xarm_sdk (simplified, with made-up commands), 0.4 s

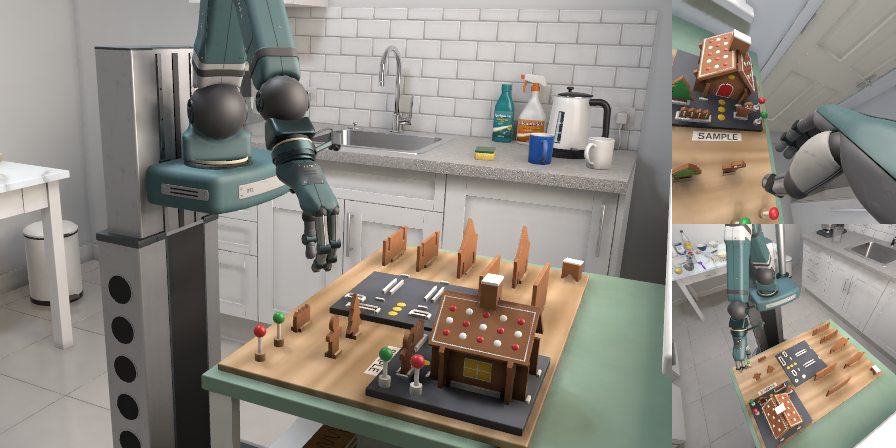R 443 -284 171, -3 4 -100, 77 -64 -5, 33, tips 15 22 125, 21 70 126, 4 71 125. Base. Camera 886 -1111 489, -43 86 -28, 89 45 2
arm.set_servo_cartesian([442.6, -283.8, 171.3, -177.2, -0.7, 50.4])
arm.set_gripper_position(294)
arm.move_thumb(15.1, 22.2, 124.6)
arm.move_index(21.0, 70.2, 125.7)
arm.move_middle(4.2, 70.7, 125.4)
base.move(0.0, 0.0, 0.0)

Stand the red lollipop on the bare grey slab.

arm.set_servo_cartesian([386.0, -333.3, 121.5, -172.5, 0.0, 42.3])
arm.set_gripper_position(240)
arm.move_thumb(15.2, 24.6, 124.6)
arm.move_index(21.0, 67.8, 125.7)
arm.move_middle(4.2, 68.5, 125.4)
